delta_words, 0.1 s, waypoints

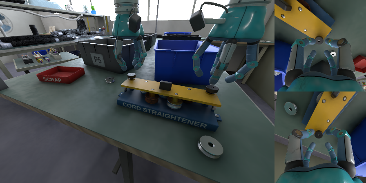R 187 98 230, -1 100 1, 55 0 83, 46, tips 0 -30 123, 29 0 123, 0 30 123, -29 0 123. L -24 100 316, 1 100 0, -52 1 -85, 38, tips 0 26 123, 25 0 123, 0 -26 123, -25 0 123. Base. Head 22 32. Camera 212, 0 54 84, 100 0 0

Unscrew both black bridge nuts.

R right 5 down 11 near 2 cw 10 close 1t500500500i500500500m500499500r500500500 L right 4 down 10 near 2 cw 10 open 1t500500500i500500500m500500500r500500500 B499500499 E498500
